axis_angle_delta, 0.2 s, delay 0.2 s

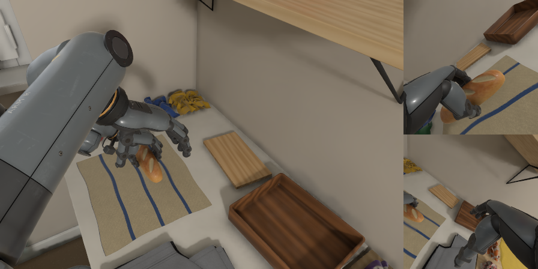R 473 -143 369, 0 0 -100, 99 11 0, 96, tips 17 -13 122, 29 106 123, 6 107 125, -18 107 121. L 498 106 105, 6 0 -100, -99 -10 -6, 48, tips 17 -15 124, 27 -79 125, 6 -80 125, -16 -80 121. Camera 405 -538 740, 31 70 -64, 92 -38 3

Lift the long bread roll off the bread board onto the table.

right position: 0.0 0.0 0.0; index: 0.0 0.0 0.0; middle: 0.0 0.0 0.0; ring: 0.0 0.0 0.0
left position: -4.3 0.2 -2.9; rotation: -0.23 0.88 0.41 0.5; gripper: 3.3; thumb: 0.0 -0.9 -0.1; index: 0.1 0.5 0.0; middle: 0.0 0.3 -0.1; ring: -0.1 0.1 0.0
